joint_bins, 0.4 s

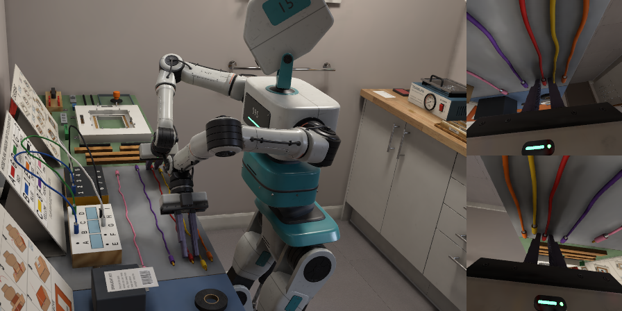R joints 102 31 -128 113 -100 102 -9, 386 -330 17, -1 -71 -70, 100 -1 0, 20. L joints 104 13 -129 104 -88 98 -5, 395 239 17, 1 71 -70, -100 1 0, 20. Torso joints 353. Base. Camera 768 1420 840, -34 -86 -39, -94 33 10

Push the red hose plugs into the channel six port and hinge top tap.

129 129 128 129 129 128 128 0 128 129 128 128 128 128 127 0 128 128 128 128
